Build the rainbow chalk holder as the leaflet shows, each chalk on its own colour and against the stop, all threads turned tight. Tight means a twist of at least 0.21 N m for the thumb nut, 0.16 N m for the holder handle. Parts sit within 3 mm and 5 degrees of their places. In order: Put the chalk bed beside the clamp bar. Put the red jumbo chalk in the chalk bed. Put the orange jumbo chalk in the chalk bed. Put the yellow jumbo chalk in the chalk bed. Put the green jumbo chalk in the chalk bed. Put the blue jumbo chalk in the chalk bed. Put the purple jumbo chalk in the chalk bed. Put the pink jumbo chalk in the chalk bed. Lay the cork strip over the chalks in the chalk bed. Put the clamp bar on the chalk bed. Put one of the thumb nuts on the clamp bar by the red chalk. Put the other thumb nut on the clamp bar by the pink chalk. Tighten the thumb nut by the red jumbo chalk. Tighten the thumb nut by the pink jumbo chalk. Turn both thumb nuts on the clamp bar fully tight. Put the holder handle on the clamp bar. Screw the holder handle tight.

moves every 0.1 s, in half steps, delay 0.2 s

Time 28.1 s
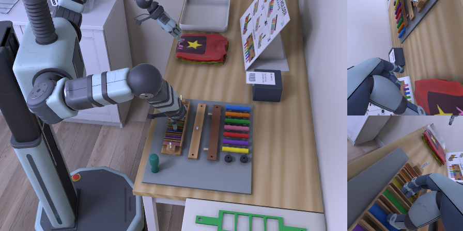C546 R490776507500600500518500598041t513513605i519567605m506566605r492534550e472670446 L491745609543585530443500582060t513510603i513412604m505463569r491467565e423645607

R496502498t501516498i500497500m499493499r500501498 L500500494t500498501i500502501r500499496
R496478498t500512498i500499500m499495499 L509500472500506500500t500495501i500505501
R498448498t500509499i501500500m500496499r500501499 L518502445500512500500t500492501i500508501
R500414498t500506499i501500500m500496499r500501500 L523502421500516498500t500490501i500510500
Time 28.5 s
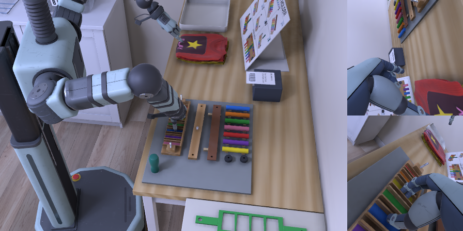C546 R490775507500600500518500598041t513514605i519567605m505567605r492535548e471668446 L492745608543585530443500582059t513510604i513414605m505463563r492466556e424645607

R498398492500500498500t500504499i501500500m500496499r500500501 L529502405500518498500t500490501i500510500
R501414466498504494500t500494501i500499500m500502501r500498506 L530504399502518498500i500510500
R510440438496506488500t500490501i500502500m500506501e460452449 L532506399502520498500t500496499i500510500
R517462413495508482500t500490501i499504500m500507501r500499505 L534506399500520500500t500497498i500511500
